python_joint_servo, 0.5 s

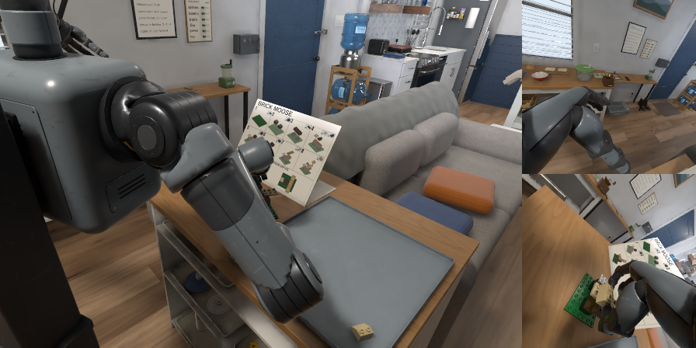R joints -6 44 -28 133 15 -61 6, 473 -179 117, 24 -16 -96, 78 62 9, 15, tips 18 25 108, 26 67 109, 6 45 64, -13 42 57. L joints -28 78 64 134 -111 84 -73, 441 350 467, 66 -33 -67, -41 -91 5, 96, tips 17 13 122, 29 -106 123, 6 -107 125, -18 -107 121. Torso joints 754. Base. Camera -263 -501 617, 81 34 -48, 41 -91 4
right.servo_j([-0.102, 0.766, -0.494, 2.323, 0.260, -1.059, 0.101])
right.gripper.move(0.015)
right.move_thumb(0.018, 0.025, 0.108)
right.move_index(0.026, 0.067, 0.109)
right.move_middle(0.006, 0.045, 0.064)
right.move_ring(-0.013, 0.042, 0.057)
left.servo_j([-0.483, 1.362, 1.120, 2.343, -1.936, 1.468, -1.271])
left.gripper.move(0.096)
left.move_thumb(0.017, 0.013, 0.122)
left.move_index(0.029, -0.106, 0.123)
left.move_middle(0.006, -0.107, 0.125)
left.move_ring(-0.018, -0.107, 0.121)
torso.move(0.754)
base.move(0.000, 0.000, 0.000)

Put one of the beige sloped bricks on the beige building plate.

right.servo_j([-0.037, 0.630, -0.606, 2.254, 0.019, -1.174, 0.231])
right.gripper.move(0.000)
right.move_thumb(0.018, 0.030, 0.106)
right.move_index(0.026, 0.059, 0.106)
right.move_ring(-0.013, 0.041, 0.057)
left.servo_j([-0.484, 1.359, 1.119, 2.342, -1.936, 1.465, -1.273])
